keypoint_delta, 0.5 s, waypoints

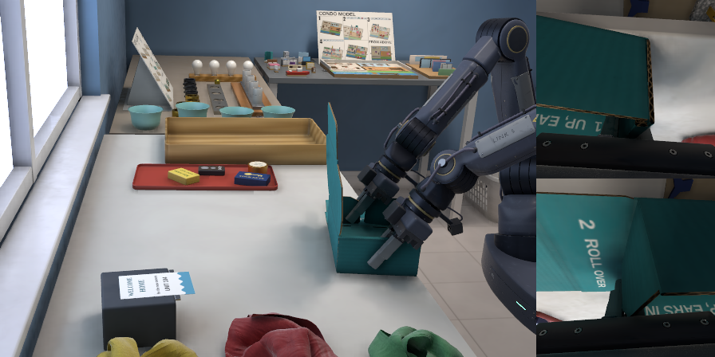R 212 572 1416, -57 82 -6, 12 1 -99, 3. L 227 563 1181, -59 80 -3, 9 3 -100, 14. Base. Camera 596, 1 33 94, 100 -4 0

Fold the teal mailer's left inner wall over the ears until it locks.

R502504499497497491497497500 L499516508504500495502502485 B500500500
